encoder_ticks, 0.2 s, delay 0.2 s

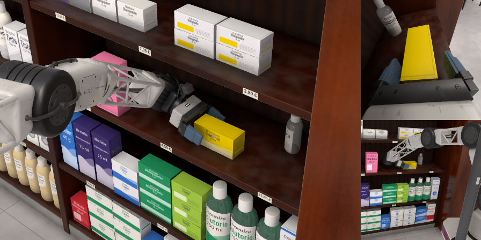R joints -30 32 64 27 -67 92 -53, 981 353 43, 25 -92 -31, -97 -26 0, 94. Camera 120 -687 1036, 48 66 -58, 80 -60 -2
1708,2416,2781,2359,1287,3092,1443,94

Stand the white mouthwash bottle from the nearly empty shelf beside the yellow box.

1687,2347,2837,2393,1207,2975,1423,94
